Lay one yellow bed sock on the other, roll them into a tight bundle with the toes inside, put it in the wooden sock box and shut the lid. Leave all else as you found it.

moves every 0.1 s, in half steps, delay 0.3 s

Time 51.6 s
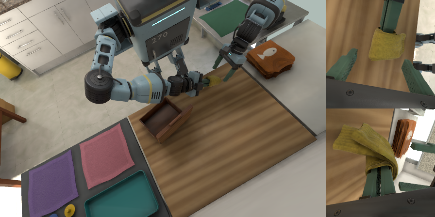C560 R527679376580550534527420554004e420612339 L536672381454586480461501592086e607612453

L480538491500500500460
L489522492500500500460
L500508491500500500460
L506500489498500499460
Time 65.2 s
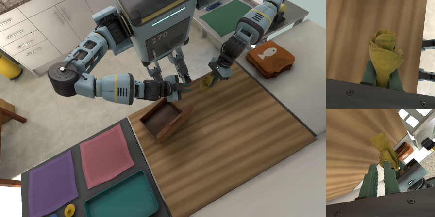C560 R500669365570561536490458590012e393602344 L524684376454587480459500591012e602617441

R436496463446444496500 L461476479501492498500
R433496464447442496500 L461478479501492498500
R431496463448440499500 L458478477501492498500e468476462
R427496458451440503500 L448478470501492498500e460472456
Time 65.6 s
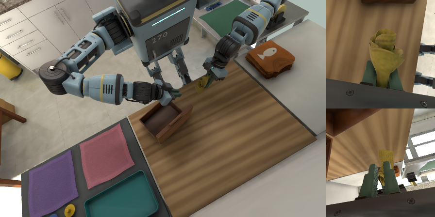C560 R486668358560573533453499588012e383603348 L518679372456587479456500590012e598614436

R420494454451440506500 L438480464501490498500
R417492453453438507500 L433484464502488496500
R417490453454436509507 L433482464502488496500
R414488453457434513500 L432484461501488498500
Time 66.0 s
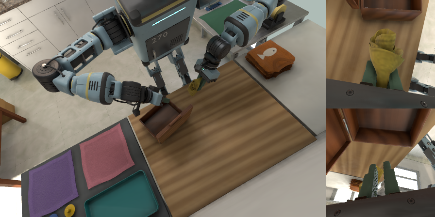C560 R468667348544586525417529548012e372604354 L505674365459588477450499586012e588608424

R410486451459434517513 L431488460499486497500
R404482450462434520500e469504529 L427492458500486496500
R403480452467434523508e470504527 L426494460502486496500
R414480458474440522500e477506522 L435496465501488498500
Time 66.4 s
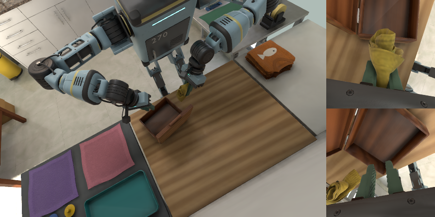C560 R452665339530594514405530500026e365606358 L493671358463589475443499582012e578606416

R430484465480452521500e480512516 L448496470498490499500
R460492478488472514500e488510509 L471498482
R488498493495490504500e498500504 L491500495500498500500
Re500498500
